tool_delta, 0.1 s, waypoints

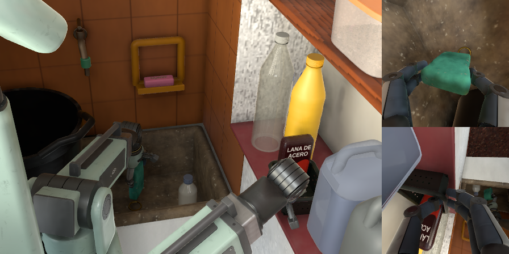R 231 764 808, 16 77 62, -95 29 -12, 0, tips 0 -9 145, 12 9 146, -12 7 146. L -161 1081 1254, 1 94 34, -27 33 -90, 77, tips 0 52 145, 12 -42 147, -12 -42 146. Camera 1228, 1 58 82, 100 -2 0

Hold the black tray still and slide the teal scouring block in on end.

R499500499501501501501t500508496i500493497m500495498 L526494462497503509484t500496500i500503500m500503501
